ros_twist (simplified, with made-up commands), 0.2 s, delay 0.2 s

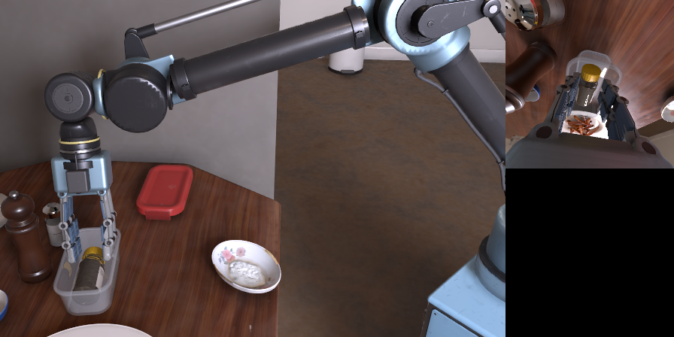R 714 734 66, -25 18 -95, -58 -81 0, 43. Camera 29 980 645, 63 -56 -53, -66 -75 0

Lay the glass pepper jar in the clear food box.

twist: {linear: {x: 0.002, y: -0.005, z: 0.096}, angular: {x: 0.00, y: 0.00, z: 0.00}}
gripper: {position: 0.044}
